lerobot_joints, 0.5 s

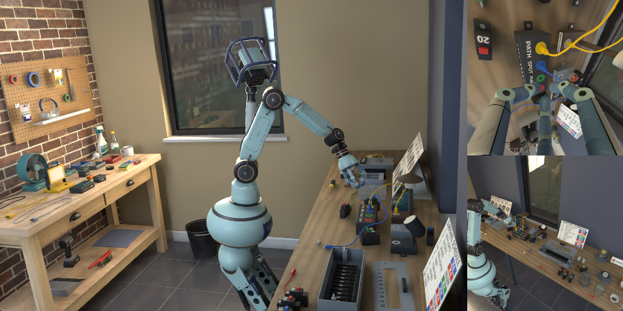R joints -16 13 115 -49 31 86, 511 53 182, 46 -25 -85, 73 -44 52, 17, tips 0 -17 147, 14 8 147, -15 8 146. Torso joints 289. Base. Camera 695 -1974 908, -35 90 -26, 94 34 -10
{"j1.pos": -16.1, "j2.pos": 12.6, "j3.pos": 115.2, "j4.pos": -49.1, "j5.pos": 31.4, "j6.pos": 85.9, "grip.pos": 12, "thumb_x.pos": 0.0, "thumb_y.pos": -16.6, "thumb_z.pos": 146.9, "index_x.pos": 14.3, "index_y.pos": 8.2, "index_z.pos": 146.6, "middle_x.pos": -14.8, "middle_y.pos": 8.1, "middle_z.pos": 146.3, "t1.pos": 289.4, "forward.pos": 0.0, "left.pos": 0.0, "turn_left.pos": 0.0}

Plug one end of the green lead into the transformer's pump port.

{"j1.pos": -22.1, "j2.pos": 16.4, "j3.pos": 112.2, "j4.pos": -47.6, "j5.pos": 38.6, "j6.pos": 70.2, "grip.pos": 12, "thumb_x.pos": 0.0, "thumb_y.pos": -16.1, "thumb_z.pos": 146.9, "index_x.pos": 14.7, "index_y.pos": 8.3, "index_z.pos": 146.8, "middle_x.pos": -14.7, "middle_y.pos": 8.0, "middle_z.pos": 146.3, "t1.pos": 289.4, "forward.pos": 0.1, "left.pos": 0.0, "turn_left.pos": 0.0}
